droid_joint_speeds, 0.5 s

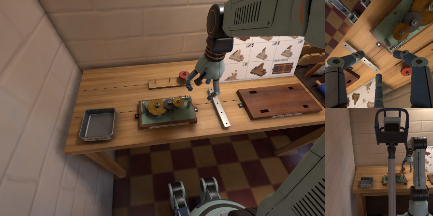R joints 1 2 107 0 59 -18, 403 -7 146, 1 -1 -100, 95 30 1, 75, tips 0 -46 146, 39 23 147, -40 23 147. Torso joints 158. Base. Camera 51 200 575, 55 -8 -83, -14 -99 0

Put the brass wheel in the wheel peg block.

[-0.38, 0.12, -0.03, -0.08, -0.07, 1.48, 0.47, 0.000, 0.000, 0.000, 0.000, 0.000, 0.000, 0.000, 0.000, 0.000, 0.000, 0.000, 0.000, 0.000]
